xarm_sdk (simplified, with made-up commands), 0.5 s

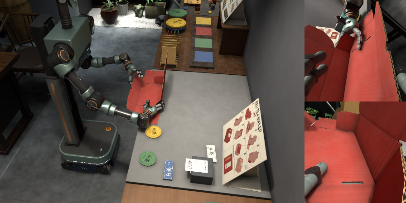R 607 -108 827, 19 96 -22, 96 -13 26, 90, tips 0 -54 146, 12 53 146, -12 53 147. L 454 37 883, 53 -81 -26, -52 -6 -85, 96, tips 0 60 144, 12 -53 147, -12 -52 147. Base. Camera 795 -1454 2054, -11 74 -67, 99 14 -1
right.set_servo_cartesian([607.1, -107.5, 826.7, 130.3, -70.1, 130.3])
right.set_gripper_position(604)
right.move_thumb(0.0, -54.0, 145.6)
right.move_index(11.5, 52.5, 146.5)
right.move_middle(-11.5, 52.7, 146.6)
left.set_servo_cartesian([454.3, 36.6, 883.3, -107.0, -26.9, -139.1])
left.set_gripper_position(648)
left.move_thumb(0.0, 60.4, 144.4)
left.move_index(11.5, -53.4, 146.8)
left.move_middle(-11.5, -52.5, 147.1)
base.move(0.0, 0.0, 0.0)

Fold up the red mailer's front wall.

right.set_servo_cartesian([607.9, -107.1, 808.2, 127.6, -66.4, 131.7])
right.set_gripper_position(487)
right.move_thumb(0.0, -48.8, 146.5)
right.move_index(11.5, 45.1, 147.5)
right.move_middle(-11.5, 53.1, 146.7)
left.set_servo_cartesian([523.1, 37.8, 902.7, -106.8, -27.2, -139.1])
left.set_gripper_position(528)
left.move_thumb(0.0, 48.1, 146.7)
left.move_index(11.5, -53.3, 146.9)
left.move_middle(-11.5, -52.8, 147.0)
base.move(-0.2, -0.1, 0.0)
